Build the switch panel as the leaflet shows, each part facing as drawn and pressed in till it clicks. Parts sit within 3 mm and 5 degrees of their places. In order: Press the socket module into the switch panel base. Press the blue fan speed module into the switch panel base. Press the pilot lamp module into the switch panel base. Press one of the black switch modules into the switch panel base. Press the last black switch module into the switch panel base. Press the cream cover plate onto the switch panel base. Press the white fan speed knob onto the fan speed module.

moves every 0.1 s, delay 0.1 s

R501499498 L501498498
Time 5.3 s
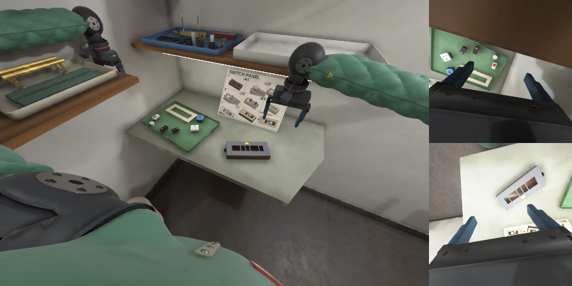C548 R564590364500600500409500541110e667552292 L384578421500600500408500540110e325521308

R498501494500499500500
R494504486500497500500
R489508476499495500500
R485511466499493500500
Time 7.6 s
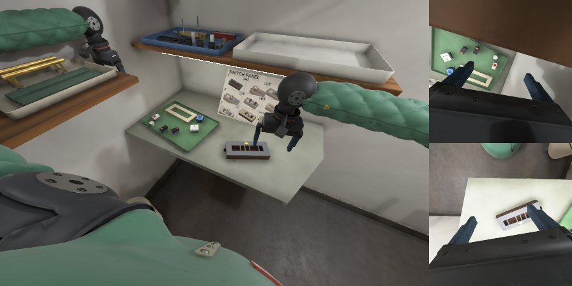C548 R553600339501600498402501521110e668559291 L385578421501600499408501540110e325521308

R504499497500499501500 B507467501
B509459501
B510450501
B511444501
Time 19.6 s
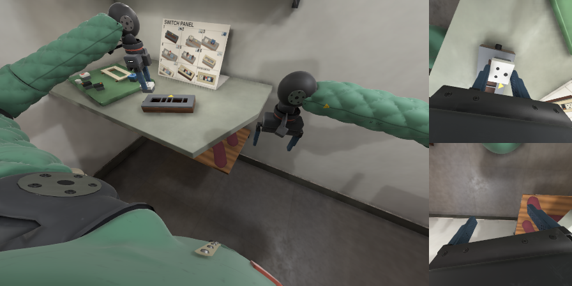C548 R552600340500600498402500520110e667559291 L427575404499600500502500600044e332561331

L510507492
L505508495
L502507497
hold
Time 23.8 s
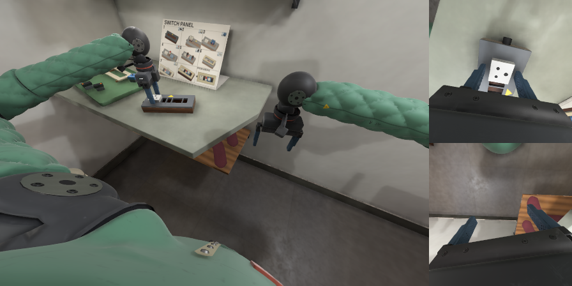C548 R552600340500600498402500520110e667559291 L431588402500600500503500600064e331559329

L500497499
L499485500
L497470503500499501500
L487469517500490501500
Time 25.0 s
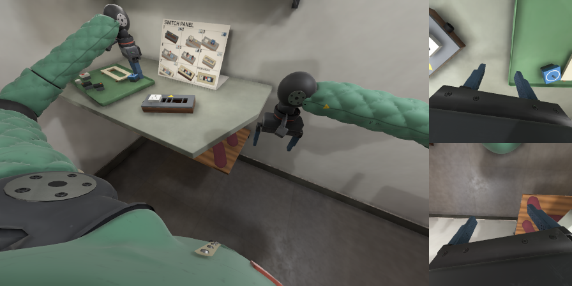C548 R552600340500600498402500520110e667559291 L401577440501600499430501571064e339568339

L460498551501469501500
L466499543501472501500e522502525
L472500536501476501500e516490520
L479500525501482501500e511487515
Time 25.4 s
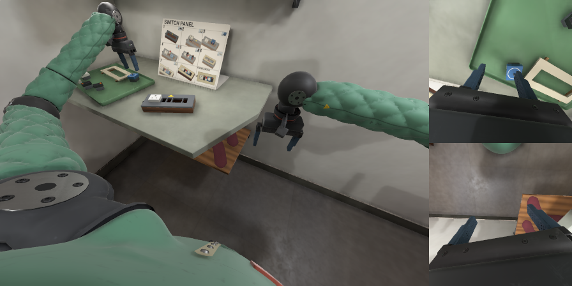C548 R552600339500600498402500520110e667559290 L385578460501600499406501535064e347571349

L486502516501488501500e508490511
L491506510501494501500e505494506
L495508506501498501500e504498504
L497506503e504500504
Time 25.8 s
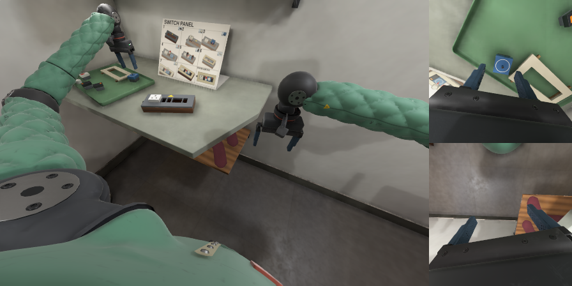C548 R552600339500600498402500520110e667559291 L379580467500600499402500520064e349566352

hold
hold
hold
hold
L500509499
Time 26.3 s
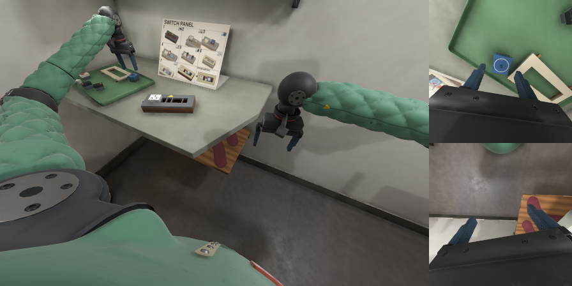C548 R552600339500600498402500520110e667559291 L379582468500600500402500520064e349566352

L499520499
L499524499
L499519499
L500511499
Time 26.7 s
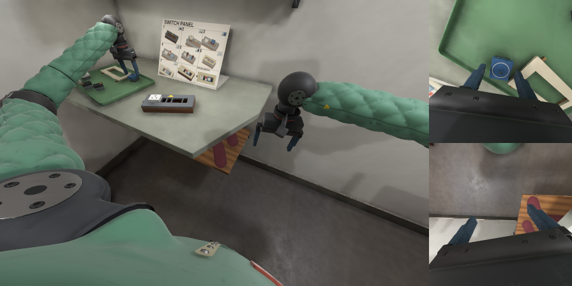C548 R552600339500600498402500520110e667559291 L378590468500600500402500520064e348567350

hold
hold
L501498498500499500470
hold
hold
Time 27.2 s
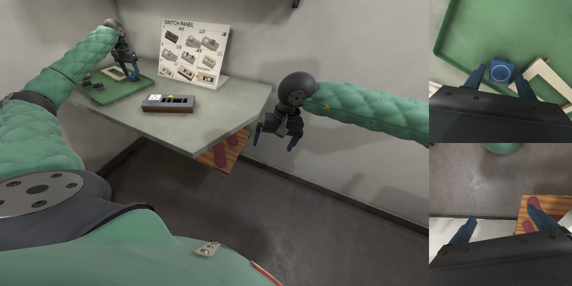C548 R552600339500600498402500520110e667559291 L378592468500600500402500520064e347568350

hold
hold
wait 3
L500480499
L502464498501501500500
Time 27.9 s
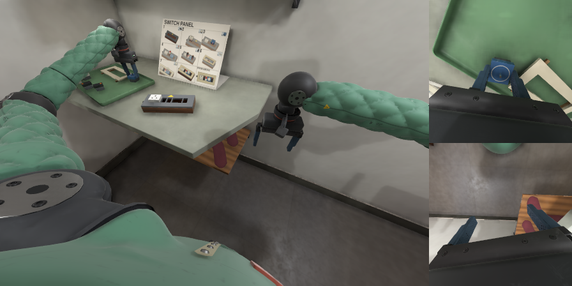C548 R552600339500600498402500520110e667559291 L378592468500600500402500519044e347568349

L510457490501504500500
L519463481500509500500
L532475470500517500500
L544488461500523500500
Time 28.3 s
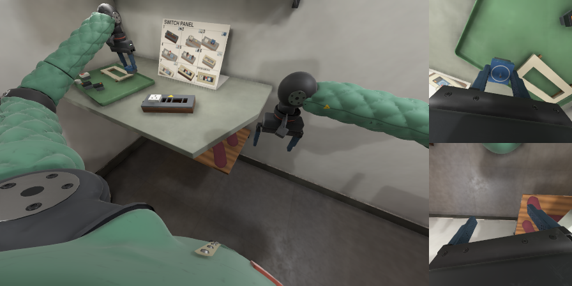C548 R552600339500600498402500520110e667559290 L382578465500600500403500526045e348565350

L549497456499526500500e491498490
L551498454499527499500
L552499453499527499500
L552498453499527499500
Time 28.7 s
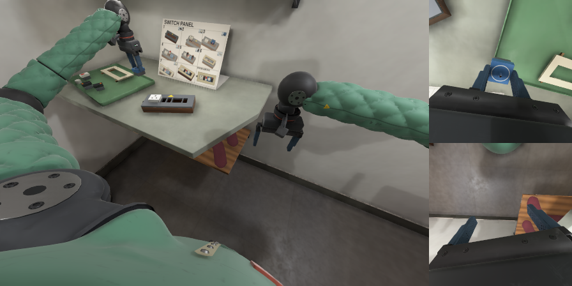C548 R552600339500600498402500520110e667559291 L402575448499600501419499558044e342563345

L552498454499527500500
L552499454500526500500
L552500454500526499500
L552499453499527499500
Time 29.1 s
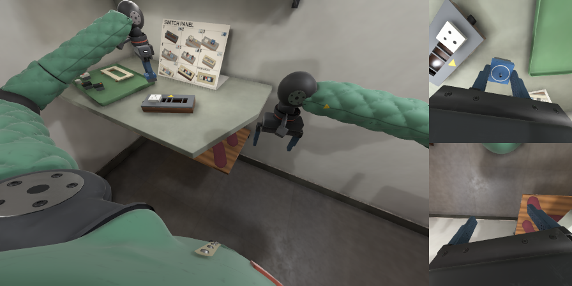C548 R552600339500600498402500520110e667559291 L423575429499600501446499584044e341563344

L550498456499526500500
L546498459499524500500e516509517
L541499463499521499500e514501515
L534500469500518499500e509494511
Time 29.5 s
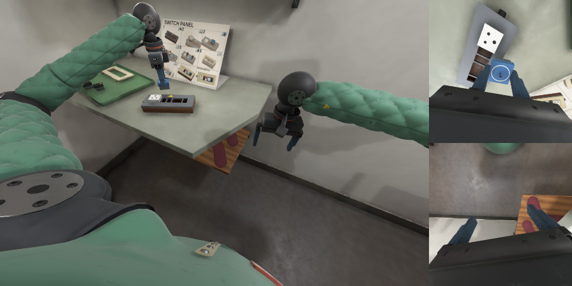C548 R552600339500600498402500520110e667559291 L444575411499600501481499598044e345566348

L525501478500513499500e506492508
L517503485500509500500e506497507
L509507491499505500500
L505509495
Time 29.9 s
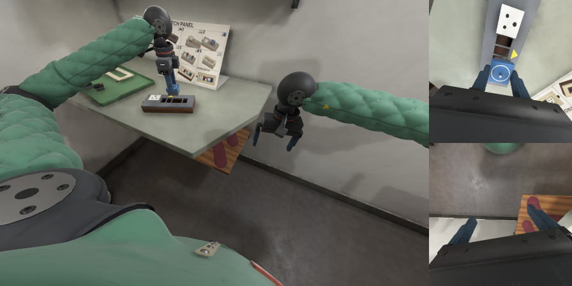C548 R552600340500600498402500520110e667559291 L454576402500600501501499600044e347563351

L503506497
hold
hold
hold
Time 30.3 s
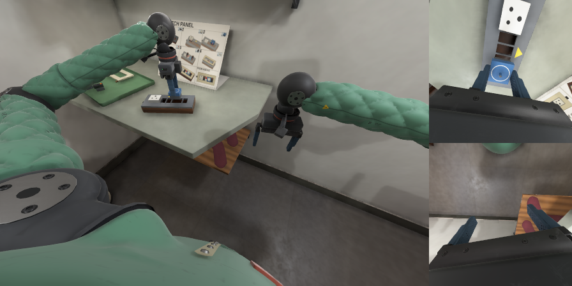C548 R552600339500600498402500520110e667559291 L456580400500600500503500600044e348564351

L500498499
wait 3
L500503500
L500508500
L500509500
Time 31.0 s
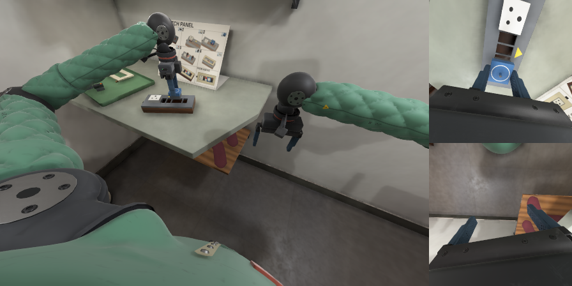C548 R552600339500600498402500520110e667559291 L456580401500600500503500600044e347564351

L501508499
L501507499
L500507499
L500507499
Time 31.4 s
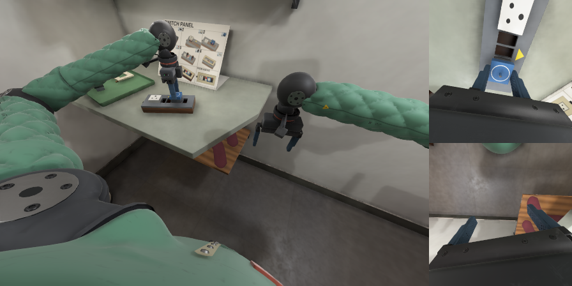C548 R552600339500600498402500520110e667559291 L456585401500600500503500600044e347565350

L500509499
L500511499
L500512499
L500514499
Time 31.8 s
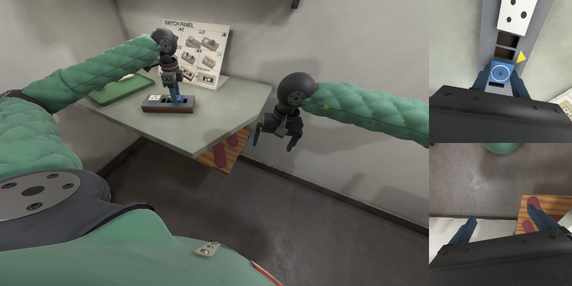C548 R552600340500600498402500520110e667559291 L456589401500600500503500600044e346566349

L500517499
L500518499
L500516499
L500509499
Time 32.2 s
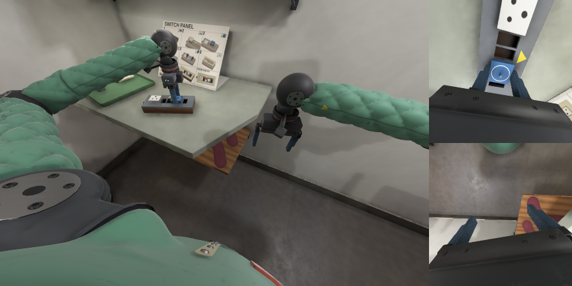C548 R552601340500600498402500520110e666559293 L455589402500600501503499600044e345566350

L500502499
L500500499
hold
hold
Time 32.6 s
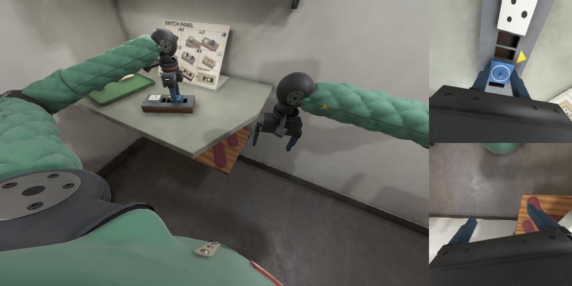C548 R552600340500600498402500520110e667559292 L456589401500600500503500600044e346566349

hold
L500498498500500500500
hold
hold
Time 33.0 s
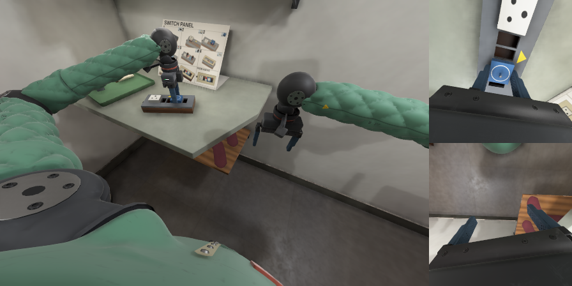C548 R552600340500600498402500520110e667559291 L456589401500600501503499600044e346566349

hold
L501498499500500500520
hold
hold
hold
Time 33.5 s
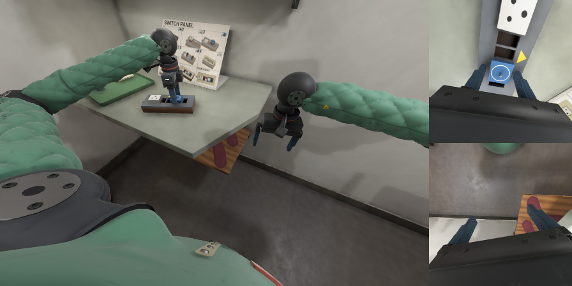C548 R552600339500600498402500520110e667559291 L456589401500600501503499600064e346566349

L500497498
L499486499
L496471501500499500500
L481470508500491500500
L463479516500481500500
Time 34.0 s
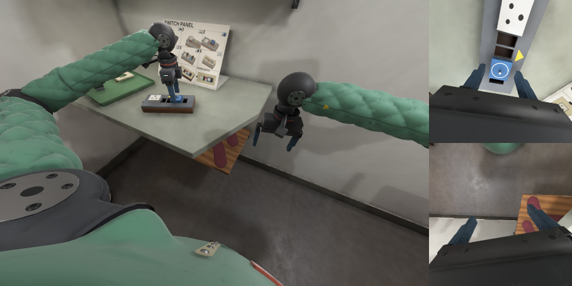C548 R552600339500600498402500520110e667559291 L455583401500600500503500600064e346565350

L448489524500474500500
L442496527500471500500
L440498528500470500500
L440498528500469501500
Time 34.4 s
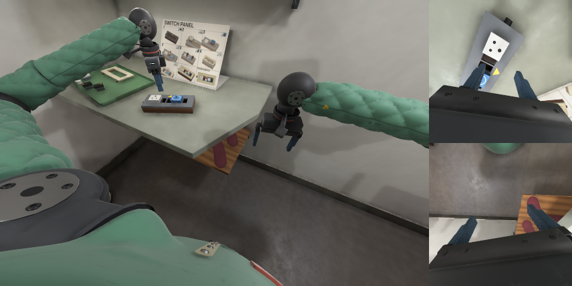C548 R552600340500600498402500520110e667559291 L436578411500600500469500595064e338559340

L441498527500470501500
L440499528501470500500
L440498528501470500500
L441498528501471501500
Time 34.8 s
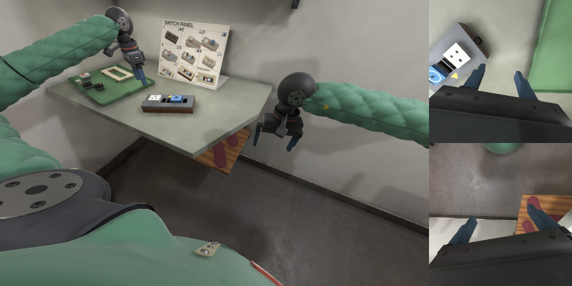C548 R552600340500600498402500520110e667559291 L409578423500600500430501572064e330552329

L439498528500470501500
L441498527500470500500
L439498528501469500500
L439498529501470501500
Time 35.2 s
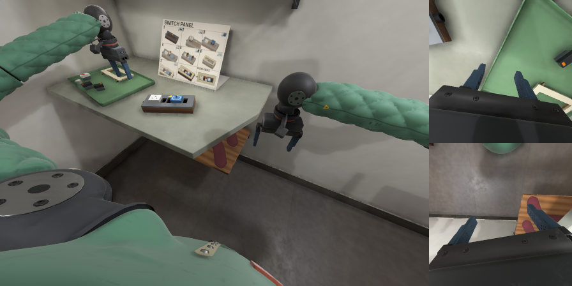C548 R552600340500600498402500520110e667559291 L384578435501600499406501535064e328550325

L440498528501470501500
L442499528500470501500
L442498528500471501500
Re498502503 L442498528501471501500e516512526
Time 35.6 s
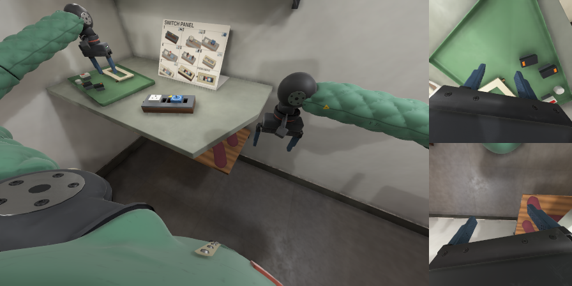C548 R553600340500600498402500520110e668559291 L357578448501600500400501490064e330552327

L441498528501470501500e519511529
L442497528501470501500
L444498527500471501500
L445499527500472501500
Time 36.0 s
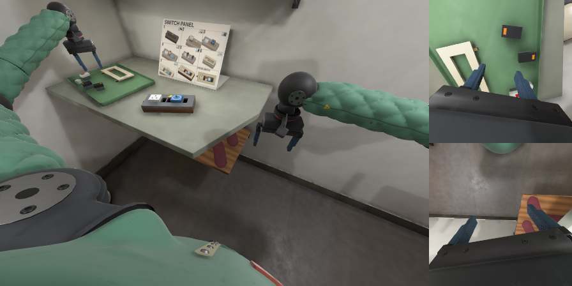C548 R553600339500600498402500520110e668559291 L332577460501600500414501449064e336555337

L452499524501475501500
L463499519501479502500
L474500513500484502500
L484501508500490501500
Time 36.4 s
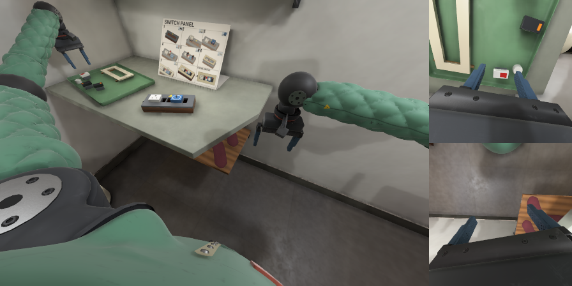C548 R553600339500600498402500520110e668559290 L310578469501600500439501420064e350554353

L491504505500495501500
L495507502
L498505501
L501501499501500501500
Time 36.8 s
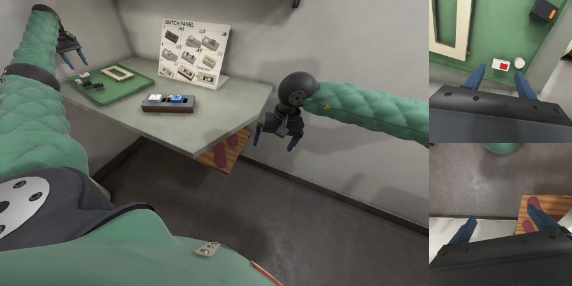C548 R553600339500600498402500520110e668559290 L304581473501600499448500415064e357551360

L503498498
hold
hold
hold
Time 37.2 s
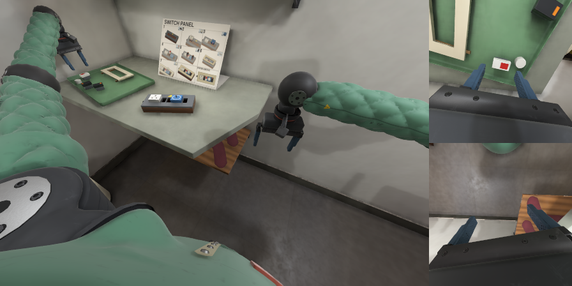C548 R553600339500600498402500520110e668559290 L304581473500600500448500415064e357551360

L501509497500501500500
L500520495
L499525496
L500521497
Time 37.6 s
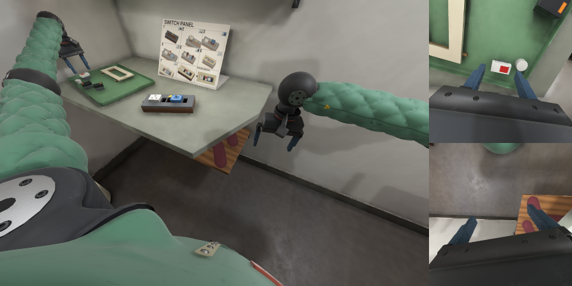C548 R553600339500600498402500520110e668559290 L303587472500600500447500415064e355554359

L502511497
hold
hold
L502498498500500500470
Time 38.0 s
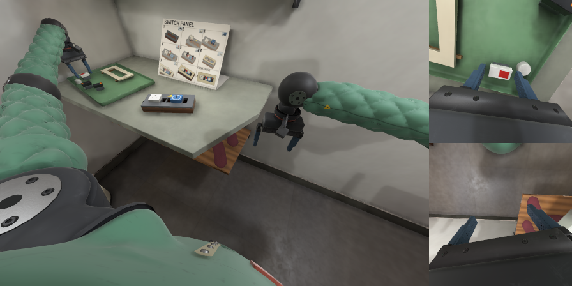C548 R553600339500600498402500520110e668559290 L303592472500600500447500415064e354557358

hold
hold
hold
hold
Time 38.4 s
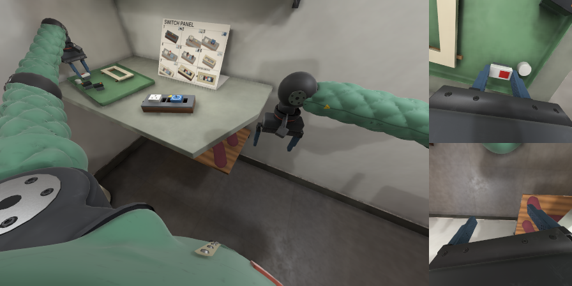C548 R553600339500600498402500520110e668559290 L303592473500600500447500415044e355557358

hold
L501498497
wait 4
L502498496
hold
hold
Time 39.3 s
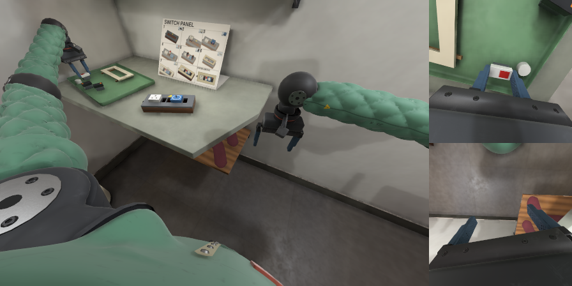C548 R553600339500600498402500520110e668559290 L303592472500600500447499415044e354557358

hold
L502480498
L503464497501501500500
Re498503503 L512458492501505500500e500487501
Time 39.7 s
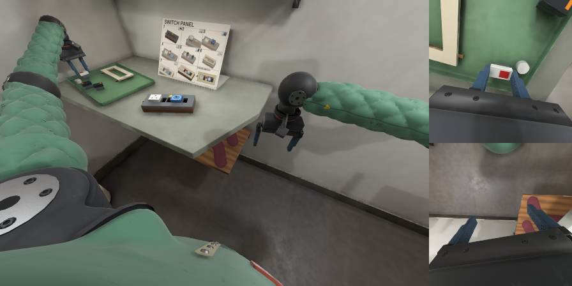C548 R553600339500600498402500520110e668559290 L304587472500600500447500415044e355556358

L521464486500509500500e489497487
L534476480500517500500e476503476
L544490476500524499500e471504469
L553496471500529499500
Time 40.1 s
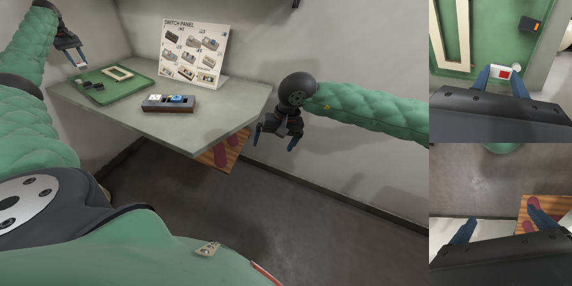C548 R553600339500600498402500520110e668559290 L314575467499600500432500427044e347554351

L558497469500531499500
L562498468499532499500
L562499467499532499500
L561499468499532499500
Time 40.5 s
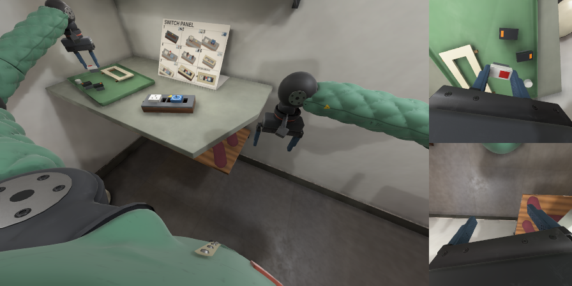C548 R553600339500600498402500520110e668559291 L339575455499600501407499463044e334553334

L561499468499532499500
L562499468499532499500
L561499469500531499500
L560499469500532499500
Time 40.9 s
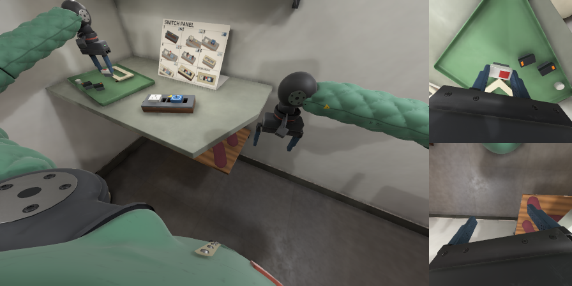C548 R553600340500600498402500520110e668559291 L364575442499600501400499509044e328549325

L560498468499532499500
L562498468499532499500
L563499468499532499500
L562499468500532500500
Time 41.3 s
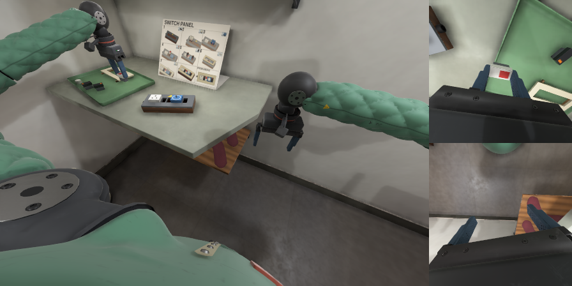C548 R553600340500600498402500520110e667559291 L389575430500600501415499552044e327548323

L561499468500532500500
L561499468499532499500
L561499469499532499500e513511525
L560499469500531500500e517512527
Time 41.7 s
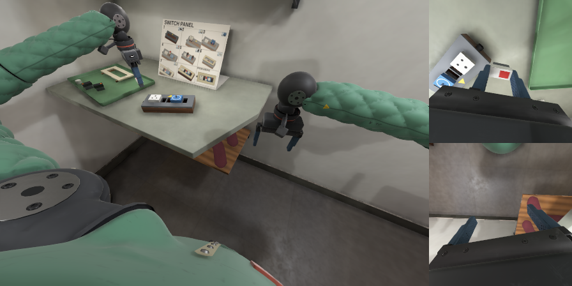C548 R552600340500600498402500520110e667559291 L415575417500600500448500585044e330551327

L559498470500530500500e520514530
L552499472499527500500e521515530
L543499477499523500500e520513527
L532500483500518499500
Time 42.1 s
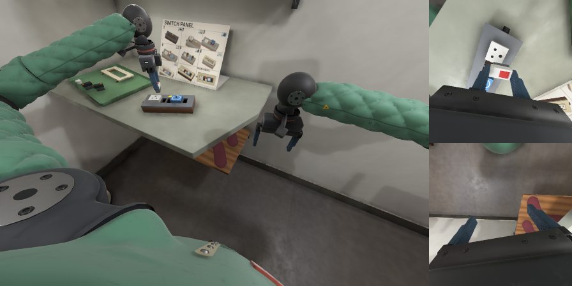C548 R552600340500600498402500520110e667559291 L438576405499600500487500599044e336555338

L523502488500513499500
L513505492500507500500
L507508495
L504507497
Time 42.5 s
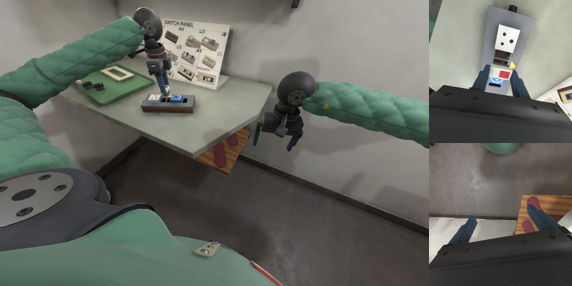C548 R552600340500600498402500520110e667559291 L446577401500600500503500600044e340558343

hold
L501499499
hold
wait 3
L499498500
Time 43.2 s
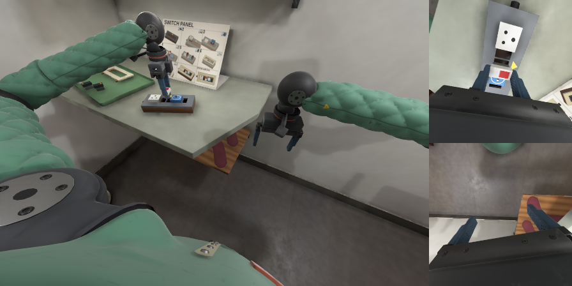C548 R552600340500600498402500520110e667559291 L447579401500600500503500600044e340559343

hold
hold
hold
L501499499
hold
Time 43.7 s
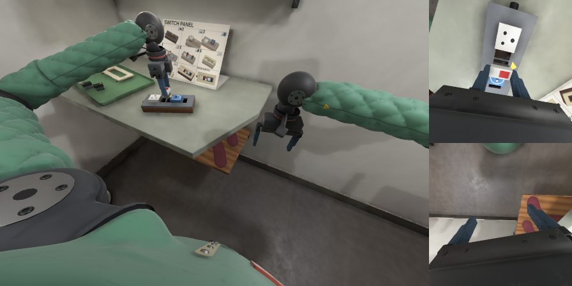C548 R552600340500600498402500520110e667559291 L446579401500600500503500600044e340559343

hold
L500498499
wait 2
L500502499
L500507499
L500509499
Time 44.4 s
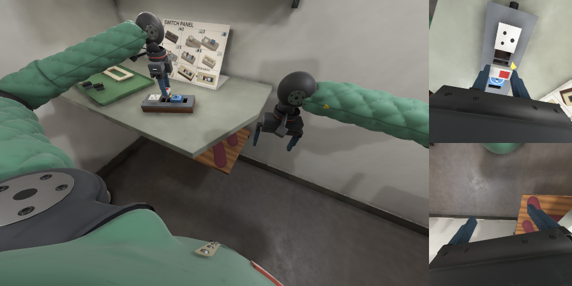C548 R552600340500600498402500520110e667559291 L446580401500600500503500600044e340559343

L500508499
L501508499
L501508498
L501508498
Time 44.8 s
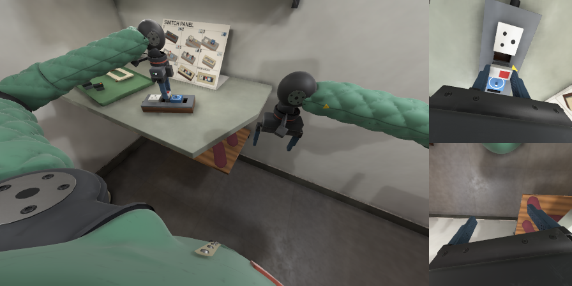C548 R552600340500600498402500520110e667559291 L446584401500600500503500600044e340559342

L500509499
L500510499
L500512499
L500512499
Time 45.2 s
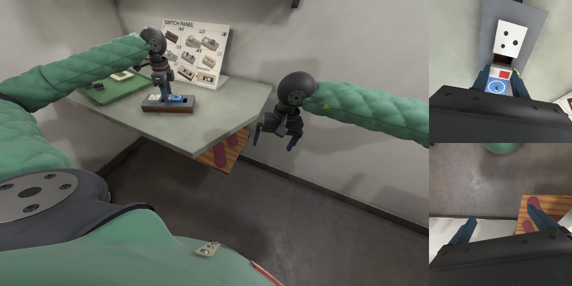C548 R552600340500600498402500520110e667559291 L446589401500600500503500600044e339560341

L500515499
L500516499
L500515499
L500508499
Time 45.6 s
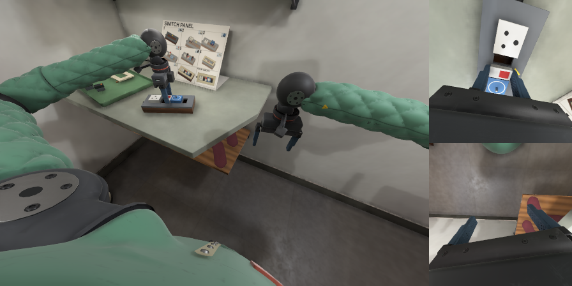C548 R552600340500600498402500520110e666559293 L446589402500600501503499600044e339560342

L500501499
L500499499
hold
hold
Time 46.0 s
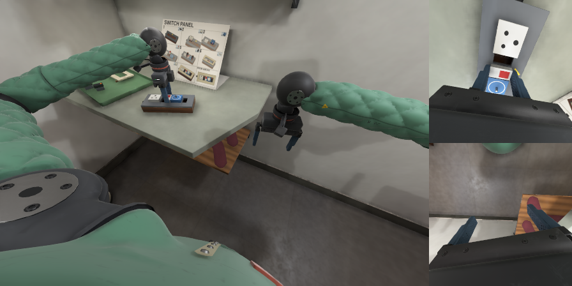C548 R552600340500600498402500520110e667559292 L446588402500600500503500600044e339560341

hold
L501498498
hold
hold
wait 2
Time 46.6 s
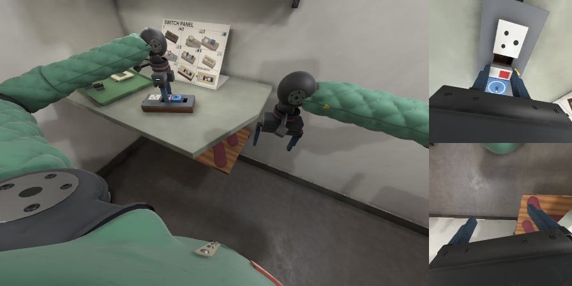C548 R552600340500600498402500520110e667559291 L447589401500600501503499600044e339560341

hold
hold
hold
L500498499500500500520
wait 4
